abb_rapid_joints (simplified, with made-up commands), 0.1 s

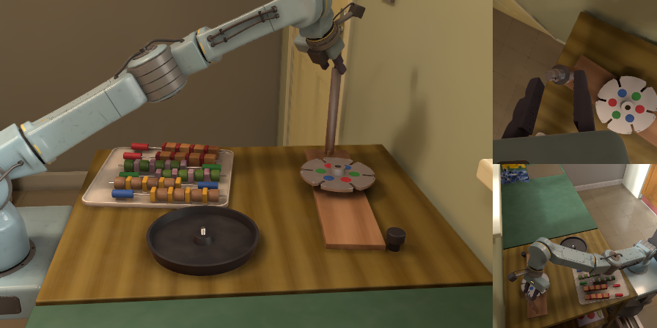R joints -23 65 -101 36 79 109 100, 795 136 223, 52 38 -76, 59 -81 -1, 37. Torso joints 511. Base. Camera 472 -958 510, 10 90 -42, 99 -11 2
MoveAbsJ [-23.3,64.6,-100.8,35.9,78.7,109.1,99.7], v10, fine, tool0;
g_MoveTo 37.0;
Set_torso [510.6];
Set_base [0.0,0.0,0.0];

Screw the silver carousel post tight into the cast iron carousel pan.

MoveAbsJ [-24.0,66.7,-102.7,37.0,81.4,108.3,99.6], v150, fine, tool0;
Set_base [0.1,-0.2,0.0];
